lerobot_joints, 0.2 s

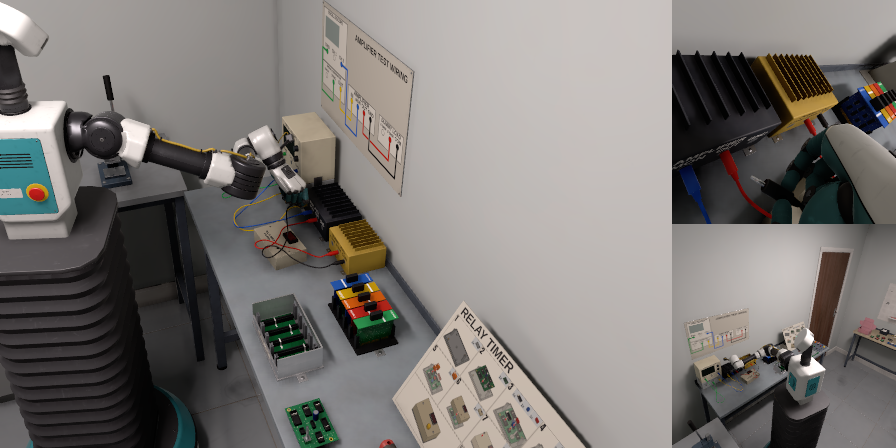R joints -16 69 96 44 -104 137, 247 -635 102, -2 2 -100, -67 -74 0, 1, tips 18 35 106, 19 57 107, 6 45 63, -10 43 56, -22 42 51. Torso joints 451. Base. Camera -1390 -553 1207, 81 -10 -58, -11 -99 3
{"j1.pos": -16.3, "j2.pos": 69.1, "j3.pos": 95.6, "j4.pos": 43.7, "j5.pos": -104.0, "j6.pos": 136.9, "grip.pos": 1, "thumb_x.pos": 17.5, "thumb_y.pos": 34.9, "thumb_z.pos": 106.3, "index_x.pos": 18.5, "index_y.pos": 57.1, "index_z.pos": 107.1, "middle_x.pos": 6.5, "middle_y.pos": 45.0, "middle_z.pos": 62.6, "ring_x.pos": -10.1, "ring_y.pos": 43.1, "ring_z.pos": 55.8, "little_x.pos": -21.8, "little_y.pos": 41.7, "little_z.pos": 51.2, "t1.pos": 451.5, "forward.pos": 0.0, "left.pos": 0.0, "turn_left.pos": 0.0}

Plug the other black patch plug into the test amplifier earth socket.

{"j1.pos": -16.4, "j2.pos": 70.5, "j3.pos": 90.8, "j4.pos": 51.8, "j5.pos": -102.1, "j6.pos": 145.6, "grip.pos": 0, "thumb_x.pos": 18.4, "thumb_y.pos": 41.1, "thumb_z.pos": 103.7, "index_x.pos": 19.6, "index_y.pos": 51.5, "index_z.pos": 104.5, "middle_x.pos": 6.5, "middle_y.pos": 45.0, "middle_z.pos": 62.5, "ring_x.pos": -10.2, "ring_y.pos": 43.4, "ring_z.pos": 55.5, "little_x.pos": -21.1, "little_y.pos": 40.8, "little_z.pos": 52.0, "t1.pos": 451.5, "forward.pos": -0.3, "left.pos": 0.0, "turn_left.pos": 0.0}
